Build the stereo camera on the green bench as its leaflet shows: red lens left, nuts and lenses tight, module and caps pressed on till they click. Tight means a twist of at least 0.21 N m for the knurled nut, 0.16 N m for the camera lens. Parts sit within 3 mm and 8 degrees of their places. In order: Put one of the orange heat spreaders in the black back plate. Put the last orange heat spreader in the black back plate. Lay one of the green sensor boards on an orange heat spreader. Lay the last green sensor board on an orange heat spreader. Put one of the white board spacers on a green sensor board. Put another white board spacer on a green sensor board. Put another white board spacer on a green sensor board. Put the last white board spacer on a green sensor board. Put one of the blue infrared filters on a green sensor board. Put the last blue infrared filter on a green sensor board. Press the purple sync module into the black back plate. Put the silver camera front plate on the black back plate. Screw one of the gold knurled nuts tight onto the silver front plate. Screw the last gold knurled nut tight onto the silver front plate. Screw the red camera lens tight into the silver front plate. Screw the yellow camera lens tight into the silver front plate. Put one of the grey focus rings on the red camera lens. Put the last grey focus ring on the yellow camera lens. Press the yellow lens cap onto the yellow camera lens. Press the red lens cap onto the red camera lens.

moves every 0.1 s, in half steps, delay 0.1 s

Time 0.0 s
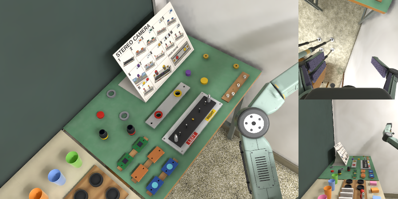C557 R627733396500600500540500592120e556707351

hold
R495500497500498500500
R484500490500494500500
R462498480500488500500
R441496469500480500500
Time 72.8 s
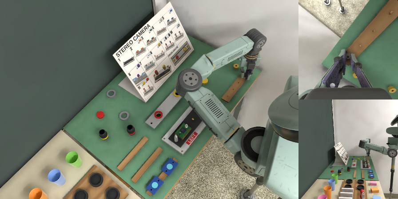C557 R585791460500600500400500502012e511729408

hold
hold
hold
hold
R500488500
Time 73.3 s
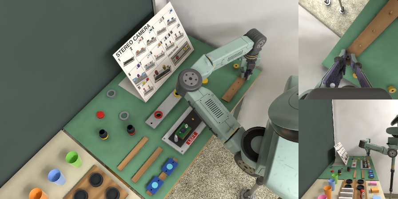C557 R585791460500600500400500502011e511729408

R499474498
R489460491500502500500
R477454480500504500500
R458454463500506500500
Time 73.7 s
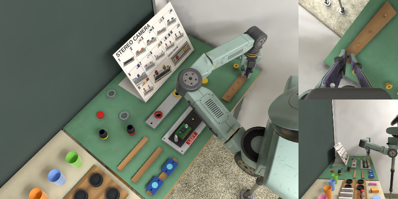C557 R584786460500600500400500502011e510726407

R440460449500508500500
R431470438499508498500e439496431
R426478432497506500500e438502424
R423484429498506501500e440506417
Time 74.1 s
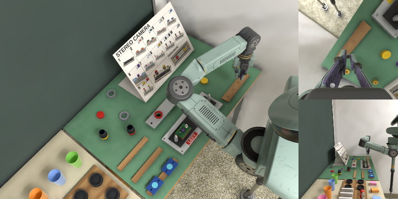C557 R572777449501600501400500508011e500723395

R423486432498508501500
R422488430497508500500
R420488429497508500500
R419486427498508501500
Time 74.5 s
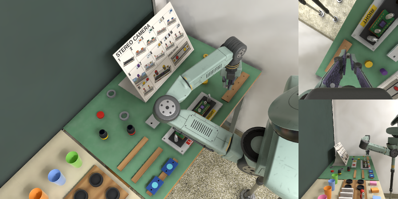C557 R555774434501600501401500513011e487725375

R420486429498506501500
R422488430498506501500e479498386
R422488430497508500500e488496384
R423486429497508500500e498496384
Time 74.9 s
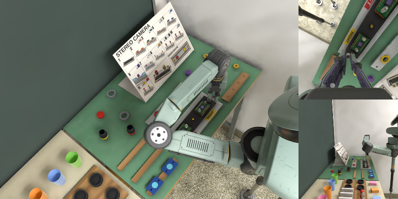C557 R538771418500600501402500518011e479727351

R422486430498508501500e507494379
R420486429498508501500e518490379
R422488430498508501500e526490383
R422492430498506501500e537484384
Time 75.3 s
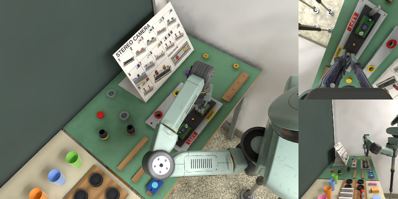C557 R521768403500600501403500524011e480726324

R426498432498506501500e538496397
R434510441500506500500e538500412
R447522453500506500500e532504436
R466534469498504501500
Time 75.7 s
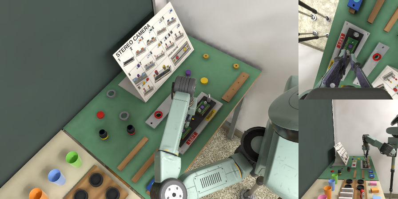C557 R505767388500600501404500529011e489726301

R481542484498502501500
R493536495
R499520498
R500510500
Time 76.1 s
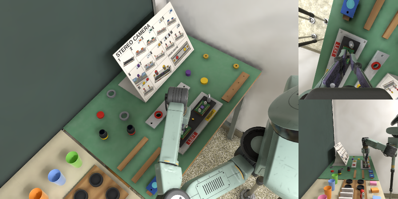C557 R500775384500600500405500531011e490729295

R500506500
hold
R500502500
hold
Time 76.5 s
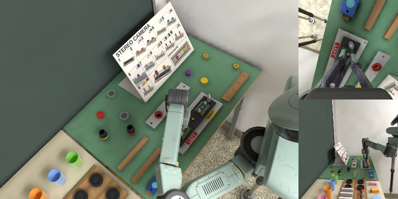C557 R500777384500600500405500531011e490730295

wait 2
R503506500
R503512500
R500514500
R500514500
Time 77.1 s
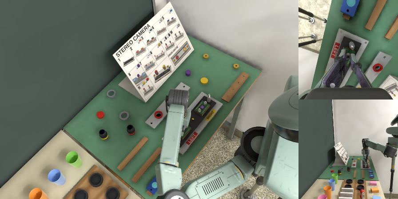C557 R500779384500600500405500531011e490731295

R500520500
R500524500
R500520500
R500514500
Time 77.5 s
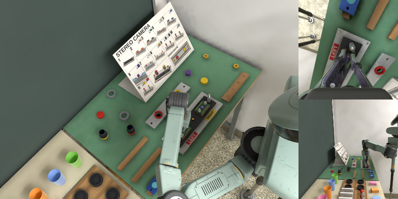C557 R500783384500600500405500531011e490733295

R500508500
hold
hold
R500500500500500500514
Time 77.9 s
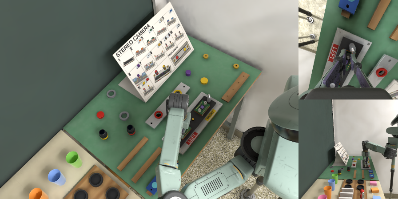C557 R500785384500600500405500531011e490734294

R500500500500500500509
hold
hold
hold
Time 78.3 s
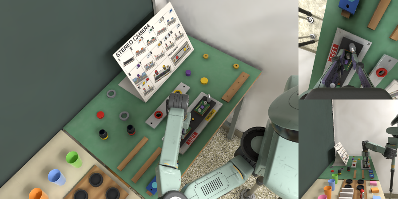C557 R500785384500600500405500531020e490734294

hold
R500488500
R500472500
R500452500
R500440497500502500500
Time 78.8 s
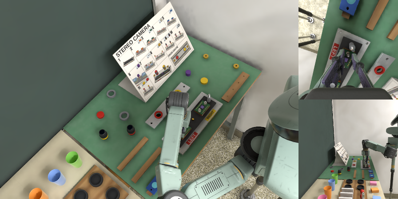C557 R500780384500600500405500531020e490732295

R495444491500504500500
R487456479500506500540
R475470456499510498540e538478455
R464484433499514498540e553486433
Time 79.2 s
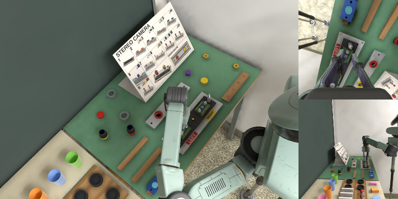C557 R498769380500600500406500534023e492728293

R455496417500516500539e566496423
R451508413500516500500e571496426
R450514408498516501500e572500430
R450516408498516501500e570502440
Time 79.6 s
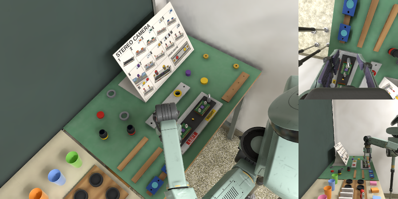C557 R488769362500600500411500545055e506726277

R450518408500516500500e566508448
R450520408500516500500e557518456
R453526411498518501500e555504466
R456532421498516501500e544504475
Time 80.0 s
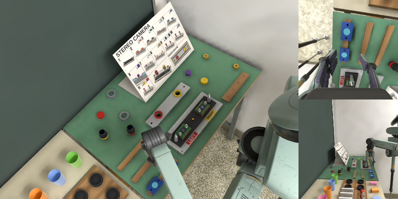C557 R477773342500600501417500556064e520729265

R465540438498514501500
R476544457498510501500
R487534479498506501500
R498522494
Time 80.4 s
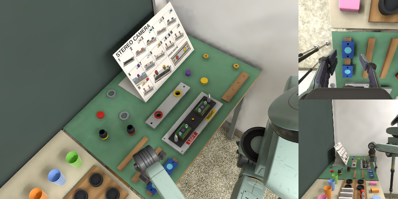C557 R471782329500600501423500564064e527733260

R500512500
R498506501
hold
hold
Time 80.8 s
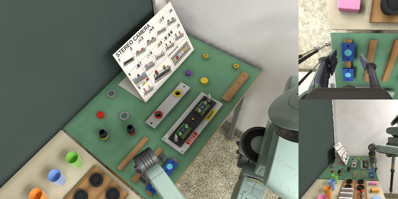C557 R471784329500600500423500564064e528735260

hold
R501510502
R501520502
R500528500
R500530500
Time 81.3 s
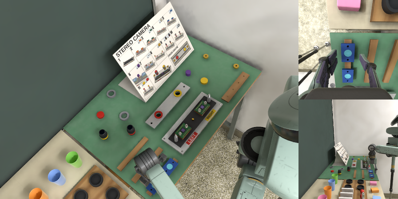C557 R471786330500600500423500564064e527736260

R500522500
R500514500
R500506500
hold
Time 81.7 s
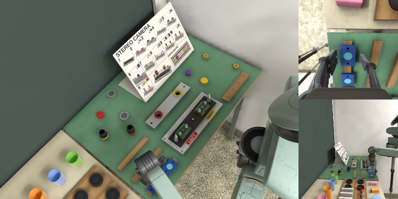C557 R471791329500600500423500564064e527738259

R500500500500500500471
hold
hold
hold
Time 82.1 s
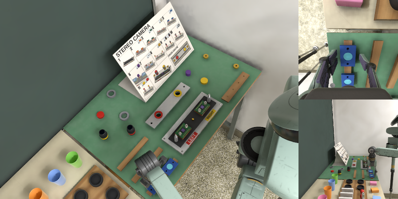C557 R471792329500600500423500564061e527738259

hold
hold
hold
hold
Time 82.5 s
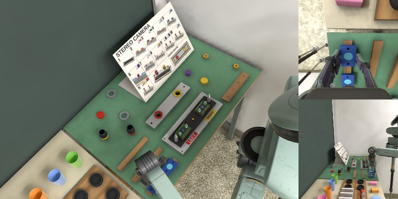C557 R471792329500600500423500564044e527738259

hold
hold
hold
hold
R500488500
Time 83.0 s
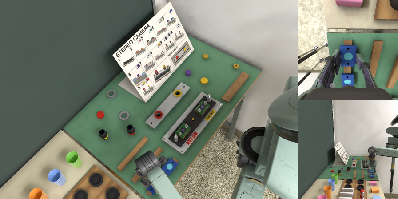C557 R471792329500600500423500564043e527738259

R501476502
R506460510
R512452524
R526452546
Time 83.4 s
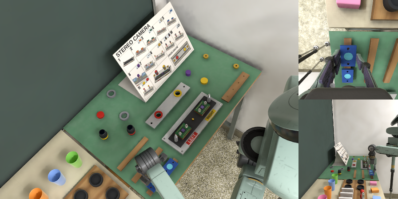C557 R472785331500600500423500564043e527736260

R537456565
R545464577
R547470583
R547476586
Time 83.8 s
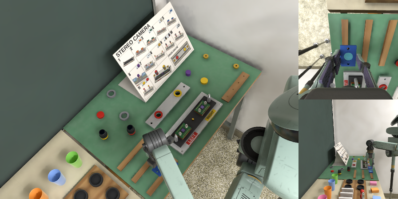C557 R481775348499600500423500564043e519726267

R549478587
R550480586
R550480589e446472560
R549484585e437492565
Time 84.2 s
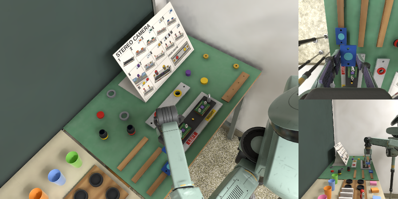C557 R491771365499600499423500564043e511720276

R549490585e439490570
R542502577e442502571
R537512565e447512564
R526526546
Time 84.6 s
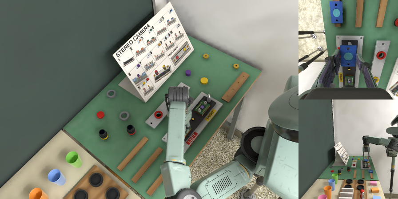C557 R501770383500600500423500564043e498717291

R516536528
R506532513
R501520504
R500510500
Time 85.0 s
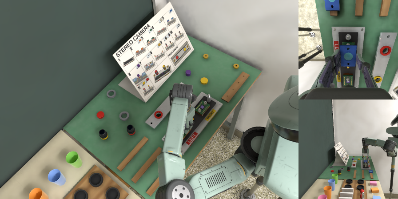C557 R504777388500600500423500564043e492719298

R500504500
R500502500
hold
hold
hold
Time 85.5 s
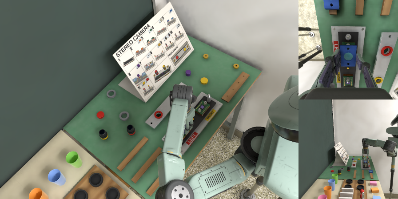C557 R504778388500600500423500564043e492720298

hold
R499508498500502500500
R499514498
R500514500500502500500
R502512499
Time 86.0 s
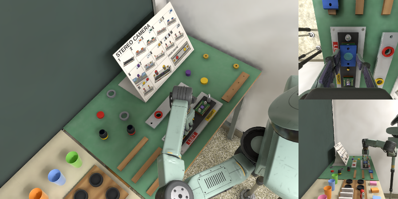C557 R504780388500600500424500565043e492721298

R502512499
R499514498
R499508498
hold
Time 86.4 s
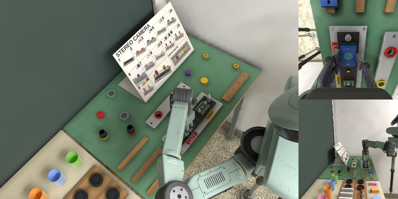C557 R504782388500600500424500565043e491722298

hold
R499502498500500500515
R499502498500500500511
hold
hold
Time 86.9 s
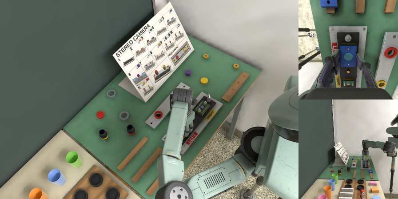C557 R504783388500600500424500565049e491722298

hold
hold
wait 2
R500488500
R500474500
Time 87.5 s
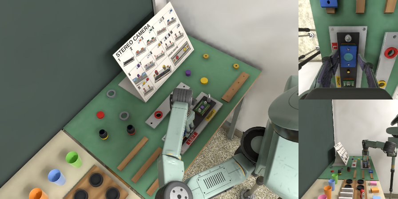C557 R504782388500600500424500565055e491722298

R498460494
R493454485500500500510
R484460466
R477472449
